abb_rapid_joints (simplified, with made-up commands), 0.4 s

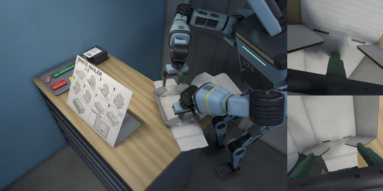R joints 128 33 -105 106 93 -79 -17, 492 -136 97, 5 -1 -100, 100 -2 5, 107. L joints 128 18 -122 92 -73 48 155, 513 36 17, 1 -25 -97, 100 -1 1, 0. Torso joints 402. Base. Camera 863 635 836, -17 -69 -71, -97 26 -2
T_ROB_R: MoveAbsJ [127.8,33.0,-105.1,105.8,93.1,-78.6,-17.3], v10, fine, tool0;
T_ROB_R: g_MoveTo 107.4;
T_ROB_L: MoveAbsJ [128.0,18.0,-121.9,92.4,-73.2,48.2,154.5], v10, fine, tool0;
T_ROB_L: g_MoveTo 0.0;
Set_torso [401.9];
Set_base [0.0,0.0,0.0];

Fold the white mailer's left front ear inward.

T_ROB_R: MoveAbsJ [127.3,31.3,-106.1,100.7,94.1,-77.8,-20.9], v60, fine, tool0;
T_ROB_R: g_MoveTo 104.2;
T_ROB_L: MoveAbsJ [127.6,17.8,-122.0,92.1,-73.2,48.1,154.4], v10, fine, tool0;
Set_torso [400.7];
Set_base [0.0,0.2,0.0];
